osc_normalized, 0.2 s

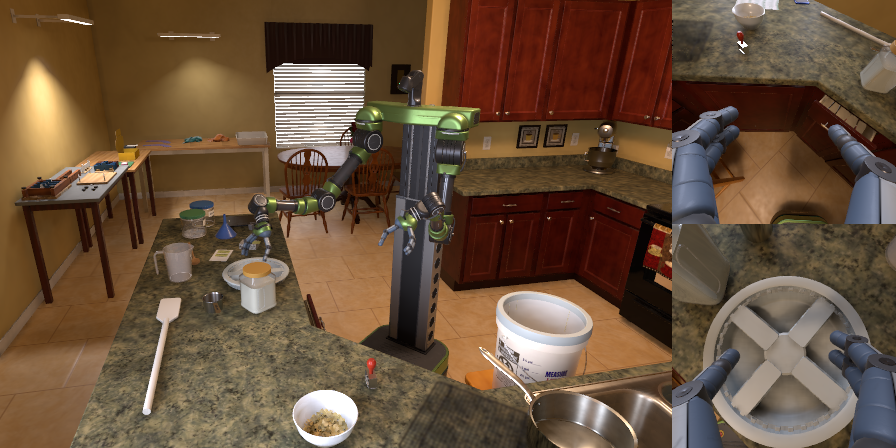R 746 -366 1025, 50 4 -87, 8 -100 0, 99, tips 0 -59 145, 12 58 147, -12 58 147. L 562 229 1164, 77 0 -64, 0 -100 0, 99, tips 0 59 146, 12 -58 147, -12 -58 147. Base. Camera 2009 1031 1859, -75 -56 -35, -60 80 1

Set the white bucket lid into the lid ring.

[-0.006, -0.002, -0.169, 0.000, 0.000, 0.000, -0.58, 0.000, 0.000, 0.000, 0.000, 0.000, 0.000, 0.000, 0.000, 0.000, 0.000, 0.000, 0.000, 0.000, 0.000, 0.000, -0.59, 0.000, 0.000, 0.000, 0.000, 0.000, 0.000, 0.000, 0.000, 0.000, 0.000, 0.000, 0.000]
